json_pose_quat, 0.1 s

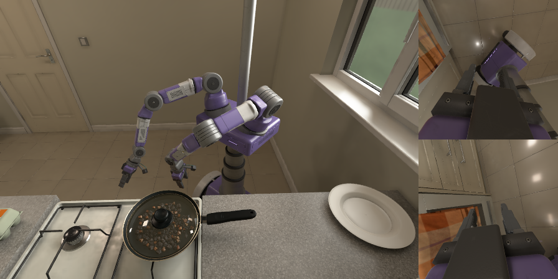R 588 -362 673, 60 -8 -80, -67 -60 -44, 56. L 348 -102 684, -19 -2 -98, -87 -46 17, 56. Camera 821 586 1604, -57 -56 -60, -69 72 -2
{"right": {"position": [0.588, -0.362, 0.673], "rotation": [0.109, -0.843, 0.434, -0.298], "gripper": 0.056}, "left": {"position": [0.348, -0.102, 0.684], "rotation": [0.056, 0.852, -0.515, -0.075], "gripper": 0.056}}

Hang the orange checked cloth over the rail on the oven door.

{"right": {"position": [0.566, -0.370, 0.688]}, "left": {"position": [0.339, -0.115, 0.708], "rotation": [0.057, 0.852, -0.515, -0.076]}}
